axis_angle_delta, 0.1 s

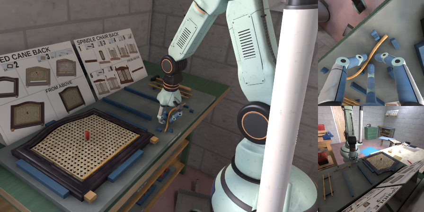R 317 -125 44, 4 -9 -100, 93 38 0, 23, tips 0 -19 147, 17 10 146, -17 10 146. Base. Camera -36 680 586, 38 -79 -48, -87 -48 10

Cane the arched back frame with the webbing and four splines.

position: 0.0 -0.3 -0.2; rotation: -0.75 0.01 0.67 1.5; gripper: 2.3; thumb: 0.0 0.0 0.0; index: 0.1 0.0 0.0; middle: 0.0 0.0 0.0
